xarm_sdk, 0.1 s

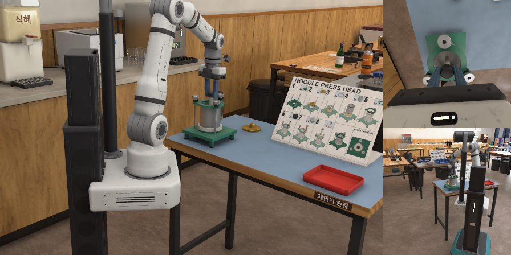R 333 367 203, -1 0 -100, 67 -74 0, 31. Base. Camera 49 -1415 656, 11 94 -32, 99 -11 3
arm.set_servo_cartesian([333.0, 367.0, 203.0, -179.9, 0.5, 42.1])
arm.set_gripper_position(240)
base.move(0.0, 0.0, 0.0)

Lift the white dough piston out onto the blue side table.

arm.set_servo_cartesian([333.1, 367.1, 219.8, -179.9, 0.5, 42.1])
arm.set_gripper_position(0)
base.move(0.3, 0.0, 0.0)
